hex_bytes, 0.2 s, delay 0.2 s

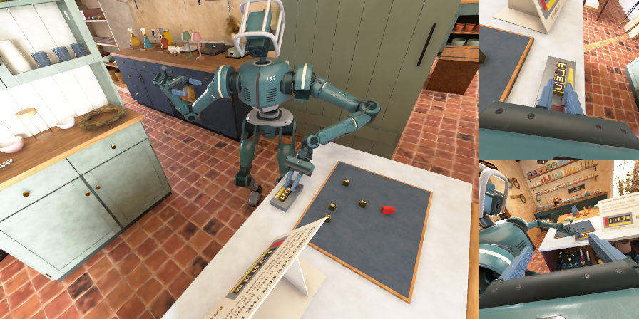R -275 372 1022, 85 7 -52, -52 4 -85, 110. L 135 671 610, -50 59 -63, -78 1 63, 21. Base. Camera 1516, -7 64 77, 99 11 0

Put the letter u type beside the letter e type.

800800800800800800000800800800800800800B31800800800
